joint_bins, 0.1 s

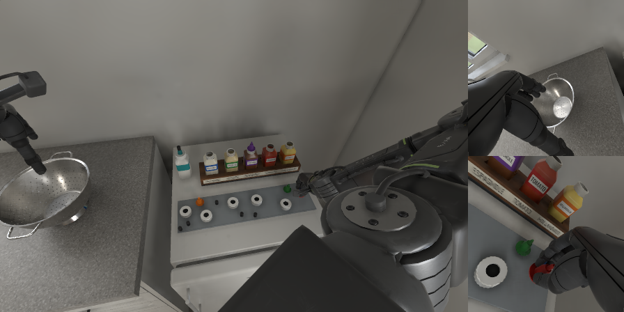R joints 60 101 -121 118 -3 -42 123, 261 -506 64, 0 0 -100, 75 -66 0, 8, tips 13 29 104, 20 49 106, 5 52 105, -8 34 51, -18 33 46. L joints 134 23 -116 107 -90 66 -98, 510 31 448, 0 0 -100, -100 0 0, 81, tips 13 10 103, 18 -89 104, 3 -90 105, -11 -90 102, -24 -88 86. Torso joints 873. Base. Head -42 47. Camera 112 -55 693, 51 -45 -73, -67 -75 0

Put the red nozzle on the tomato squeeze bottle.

129 127 145 125 154 126 104 0 128 128 128 128 128 128 128 128 128 128 128 127 128 128 128 128 128 128 128 128 128 128 255 128 128 128 128 128 128 128 128 128 128 128 128 128 128 128 128 128 128 128 128 128
